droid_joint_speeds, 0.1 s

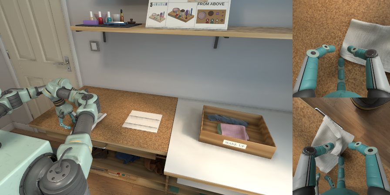R joints 95 -17 -90 65 -140 130 119, 482 132 53, 10 -24 -97, -6 97 -24, 44, tips 0 -30 146, 26 15 147, -26 15 146. L joints 89 33 -88 66 -94 69 -128, 688 147 50, 30 -50 -81, -76 -64 11, 37, tips 0 27 147, 23 -13 146, -23 -13 147. Torso joints 221. Base. Camera -168 -501 666, 85 23 -47, 26 -97 1

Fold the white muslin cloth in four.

[0.05, 0.23, 0.27, 0.33, 0.06, -0.06, 0.08, 0.65, 0.000, 0.000, 0.000, 0.000, 0.000, 0.000, 0.000, 0.000, 0.000, 0.12, 0.05, 0.01, -0.10, 0.11, 0.24, -0.19, 0.65, 0.000, 0.000, 0.000, 0.000, 0.000, 0.000, 0.000, 0.000, 0.000, 0.000, 0.000, 0.000, 0.00]
